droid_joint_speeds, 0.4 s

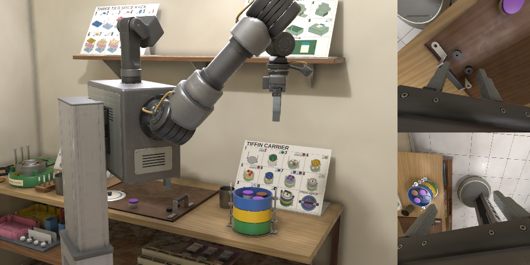R joints 151 34 -121 118 -74 46 -154, 414 -263 515, 0 0 -100, -64 -77 0, 110. L joints 92 61 -122 132 -66 -19 -38, 336 375 127, 0 0 -100, 25 97 0, 54. Torso joints 814. Camera -431 -1314 715, 47 86 -19, 88 -48 0

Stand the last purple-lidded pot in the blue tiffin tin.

[0.00, 0.00, 0.00, 0.00, 0.00, 0.00, 0.00, 0.00, -0.31, 0.78, 0.08, 0.08, 0.12, -0.23, -0.74, 0.51, -0.002]
